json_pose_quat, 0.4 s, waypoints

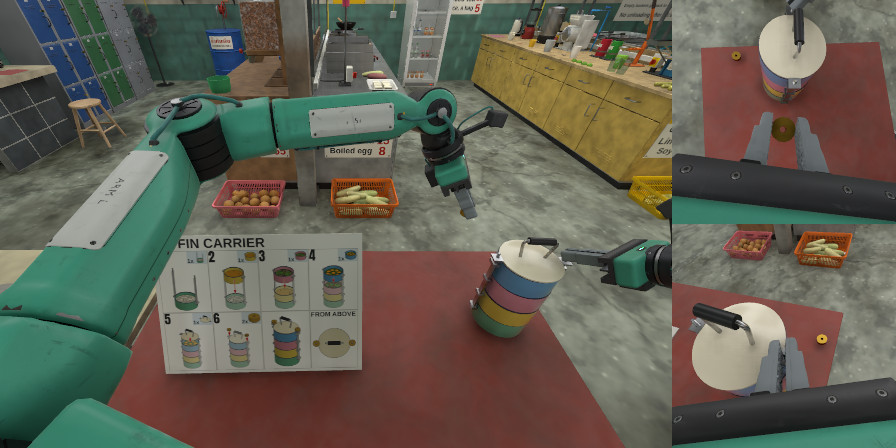R 675 -287 229, 58 58 -57, 70 -71 0, 5. L 654 -71 311, 4 -54 -84, -100 -8 0, 24. Base. Camera 137 27 643, 73 25 -63, 32 -95 0
{"right": {"position": [0.675, -0.287, 0.229], "rotation": [0.177, -0.821, -0.334, -0.428], "gripper": 0.005}, "left": {"position": [0.654, -0.071, 0.311], "rotation": [0.192, 0.705, -0.651, 0.205], "gripper": 0.024}, "base": [0.000, 0.000, 0.000]}

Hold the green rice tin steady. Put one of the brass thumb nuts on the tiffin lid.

{"right": {"position": [0.675, -0.288, 0.229], "rotation": [0.176, -0.821, -0.334, -0.428], "gripper": 0.000}, "left": {"position": [0.638, -0.147, 0.289], "rotation": [0.192, 0.705, -0.650, 0.207], "gripper": 0.000}}
